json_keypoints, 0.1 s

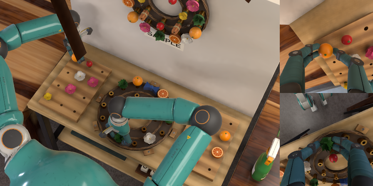R 347 -3 867, 1 1 -100, 34 94 1, 30, tips 0 -25 144, 12 23 145, -12 22 145. L 578 328 872, 1 1 -100, -49 -87 -1, 31, tips 0 24 145, 12 -24 146, -12 -25 146. Base. Camera -285 -396 2428, 46 23 -86, 47 -88 2
{"right": {"points": [345.9, -4.9, 987.4, 338.2, -26.8, 867.1, 355.1, 20.2, 867.8], "thumb": [0.0, -24.6, 144.4], "index": [11.5, 22.6, 145.3], "middle": [-11.5, 22.5, 145.3]}, "left": {"points": [577.3, 327.1, 992.2, 565.4, 305.5, 872.0, 590.7, 350.2, 872.5], "thumb": [0.0, 23.9, 145.1], "index": [11.5, -24.1, 146.5], "middle": [-11.5, -24.8, 146.4]}, "base": [0.0, 0.0, 0.000]}

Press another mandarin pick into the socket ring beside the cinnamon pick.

{"right": {"points": [345.7, -4.9, 982.5, 339.6, -20.3, 862.3, 351.5, 13.1, 862.7], "thumb": [0.0, 0.0, 135.2], "index": [11.5, 5.7, 140.5], "middle": [-11.5, 5.3, 140.3]}, "left": {"points": [578.4, 327.5, 992.5, 570.1, 312.3, 872.3, 588.1, 344.1, 872.6], "thumb": [0.0, 18.4, 144.1], "index": [11.5, -18.7, 145.5], "middle": [-11.5, -19.8, 145.4]}, "base": [0.1, 0.1, 0.000]}
